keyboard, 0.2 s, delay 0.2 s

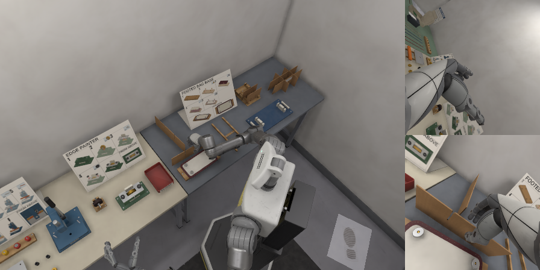R 10 1636 971, -2 100 3, -62 -4 78, 32, tips 15 27 135, 26 75 135, 7 75 136, -11 43 71. L -272 1248 279, -19 -17 97, 98 -2 19, 104, tips 9 10 133, 25 -112 135, 7 -113 135, -11 -113 131. Base. Camera 1735, 4 84 54, 100 -4 0

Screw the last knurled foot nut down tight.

R> d12 r27 w7 i1 q1 z2
